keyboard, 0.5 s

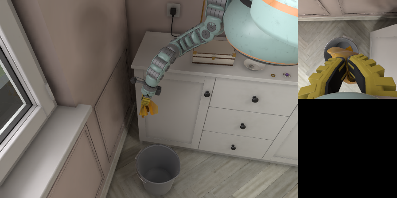R -34 760 781, -29 96 3, 5 -2 100, 3. Camera 1493, -1 69 72, 100 2 0

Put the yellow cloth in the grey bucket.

> d46 f94 s49 q4 l5 z2
